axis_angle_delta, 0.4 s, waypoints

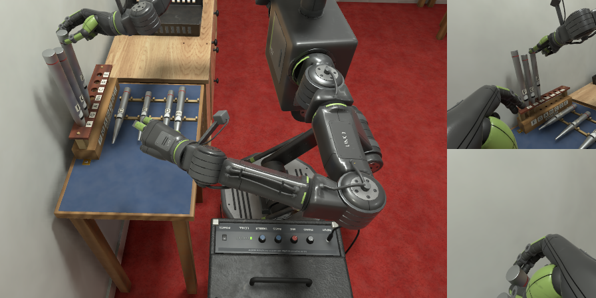R 677 5 1157, 86 41 -32, 43 -90 0, 21, tips 15 28 124, 23 64 125, 6 64 125, -10 43 56, -22 42 51. L 442 276 1050, 14 -63 -76, -82 36 -45, 69, tips 15 -5 124, 24 -88 126, 6 -89 125, -10 -40 66, -21 -39 60. Base. Camera 356 858 1717, -8 -61 -79, -99 11 1

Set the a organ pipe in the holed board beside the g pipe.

right position: 0.1 0.1 -3.6; rotation: 0.48 -0.62 0.62 0.7; gripper: 0.6; thumb: 0.2 2.1 -0.7; index: -0.1 -1.1 -0.3; middle: 0.0 -1.1 -0.4; ring: 0.0 0.0 0.0; little: 0.1 -0.2 0.1
left position: 0.1 0.0 0.0; gripper: 6.9; thumb: 0.0 0.0 0.0; middle: 0.0 0.0 0.0; ring: 0.0 0.0 0.0; little: 0.0 0.0 0.0
base: 0.0 0.0 0.0
